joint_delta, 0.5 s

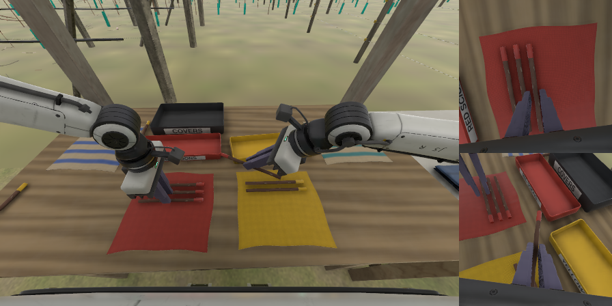R joints 87 54 -91 126 -102 51 13, 432 -61 97, 29 54 -79, 88 -47 0, 11. L joints -53 142 41 127 102 -55 -15, 353 187 43, 0 0 -100, -100 -4 0, 18. Torso joints 352. Base. Head 0 49. Camera 148 0 468, 66 0 -75, 0 -100 0

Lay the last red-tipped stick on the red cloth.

R486387483494491487472497 L648314421508541378412524 B500500500 E500500
